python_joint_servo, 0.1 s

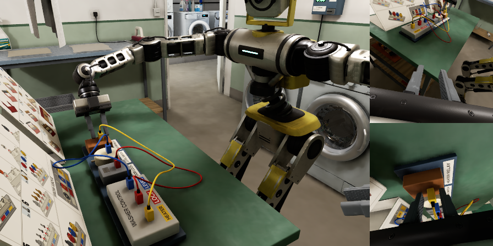R joints 87 26 -99 45 -49 71 101, 603 -144 65, 1 58 -82, -100 2 0, 32. L joints 67 95 -78 64 -23 90 -101, 360 519 159, 37 -79 -49, -91 -43 0, 32. Torso joints 326. Base. Camera 772 685 461, -46 -78 -41, -86 51 -1
right.servo_j([1.512, 0.457, -1.728, 0.785, -0.863, 1.237, 1.756])
right.gripper.move(0.032)
left.servo_j([1.161, 1.650, -1.357, 1.119, -0.408, 1.574, -1.762])
left.gripper.move(0.032)
torso.move(0.326)
base.move(0.000, 0.000, 0.000)

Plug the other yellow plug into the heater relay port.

right.servo_j([1.517, 0.463, -1.728, 0.791, -0.863, 1.240, 1.758])
base.move(0.000, 0.000, 0.001)
